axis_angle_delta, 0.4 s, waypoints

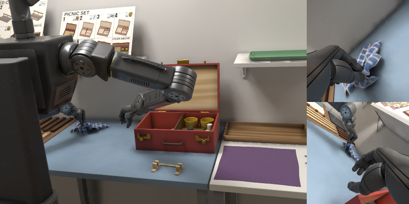R 394 -169 946, 21 31 -93, 53 76 37, 22, tips 13 22 104, 20 56 105, 5 57 105, -8 34 55, -18 33 50. L 567 157 865, 20 0 -98, -98 1 -20, 0, tips 13 -36 105, 22 -40 105, 5 -37 105, -8 -35 48, -18 -35 43. Base. Camera -894 -763 1468, 90 32 -29, 31 -95 -8

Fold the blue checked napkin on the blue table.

right position: 0.0 0.0 0.0; gripper: 2.2; thumb: 0.0 0.0 0.0; index: 0.0 0.0 0.0; middle: 0.0 0.0 0.0; ring: 0.0 0.0 -0.1; little: 0.1 0.0 -0.1
left position: -1.4 -1.2 4.7; rotation: -0.08 -0.26 -0.96 6.7; thumb: 0.2 -2.4 -1.1; index: -0.6 1.1 -0.5; middle: -0.1 0.9 -0.5; ring: -0.1 -0.2 -0.2; little: 0.0 0.0 0.0
base: 0.0 0.0 0.0
